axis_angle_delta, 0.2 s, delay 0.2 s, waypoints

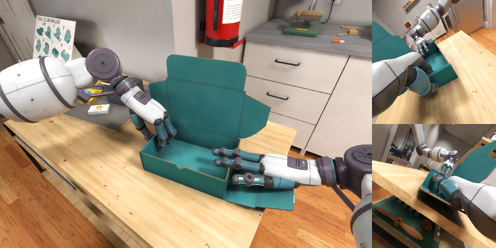R 637 -205 -22, -9 48 -87, -5 87 49, 33, tips 72 128 92, 37 173 122, 6 190 125. L 625 77 40, 1 -11 -99, -6 99 -11, 4, tips 22 -49 151, 29 -72 154, 6 -73 153. Base. Camera 298 -212 441, 68 39 -62, 47 -88 -3

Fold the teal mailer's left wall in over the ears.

right position: -0.1 -0.1 -1.1; rotation: -0.99 0.04 0.10 2.2; gripper: 1.9; thumb: 0.0 0.0 0.0; index: 0.4 -0.6 0.7; middle: -0.2 -0.4 0.4
left position: 0.2 -0.1 -1.3; rotation: 1.00 0.09 0.00 17.5; gripper: 0.0; thumb: 0.2 -1.8 -0.7; index: 0.0 1.4 -0.5; middle: 0.0 0.6 -0.2
base: 0.0 0.0 0.0
